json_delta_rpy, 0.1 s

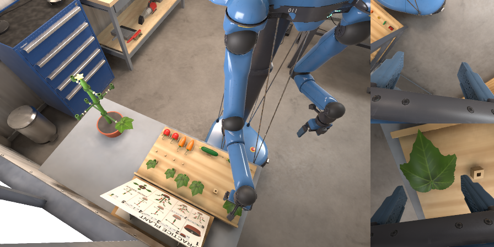R 570 -233 102, -3 2 -100, -53 -85 0, 94. L 274 216 164, 0 0 -100, 0 100 0, 94. Base. Camera 703 -471 1158, -49 3 -87, 10 100 -2

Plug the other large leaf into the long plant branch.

{"right": {"position": {"x": -0.6, "y": 0.4, "z": -9.1}, "rotation": {"roll": 0.0, "pitch": -0.3, "yaw": 0.0}}}
